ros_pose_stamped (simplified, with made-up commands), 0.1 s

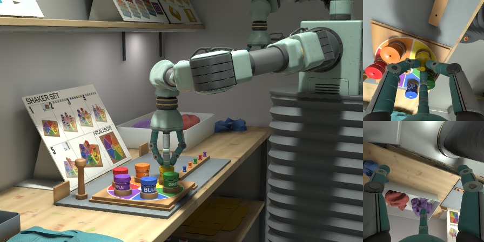R 408 -324 306, 0 0 -100, 0 100 0, 142, tips 0 -82 147, 71 41 147, -71 41 147. L 393 392 90, 0 0 -100, -52 -85 0, 16, tips 0 15 146, 14 -8 146, -15 -9 146. Base. Camera -368 1642 447, 49 -86 -16, -87 -50 0
right_pose: {position: {x: 0.4084, y: -0.3244, z: 0.3061}, orientation: {x: -0.001, y: -1.000, z: 0.000, w: 0.000}}
right_gripper: {position: 0.1421}
right_thumb: {thumb_x: 0.0000, thumb_y: -0.0818, thumb_z: 0.1467}
right_index: {index_x: 0.0707, index_y: 0.0408, index_z: 0.1467}
right_middle: {middle_x: -0.0707, middle_y: 0.0408, middle_z: 0.1467}
left_pose: {position: {x: 0.3929, y: 0.3916, z: 0.0900}, orientation: {x: 0.962, y: -0.272, z: 0.000, w: 0.000}}
left_gripper: {position: 0.0163}
left_thumb: {thumb_x: 0.0000, thumb_y: 0.0148, thumb_z: 0.1456}
left_index: {index_x: 0.0139, index_y: -0.0084, index_z: 0.1456}
left_middle: {middle_x: -0.0151, middle_y: -0.0087, middle_z: 0.1456}
base: {forward: 0.0000, left: 0.0000, turn_left: 0.000}

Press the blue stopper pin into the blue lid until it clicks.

right_pose: {position: {x: 0.4083, y: -0.3247, z: 0.3060}, orientation: {x: -0.001, y: -1.000, z: -0.001, w: 0.001}}
left_pose: {position: {x: 0.3943, y: 0.3853, z: 0.1086}, orientation: {x: 0.962, y: -0.272, z: 0.000, w: 0.000}}
left_gripper: {position: 0.0241}
left_thumb: {thumb_x: 0.0000, thumb_y: 0.0190, thumb_z: 0.1458}
left_index: {index_x: 0.0174, index_y: -0.0104, index_z: 0.1459}
left_middle: {middle_x: -0.0175, middle_y: -0.0096, middle_z: 0.1466}
base: {forward: -0.0001, left: 0.0000, turn_left: 0.000}
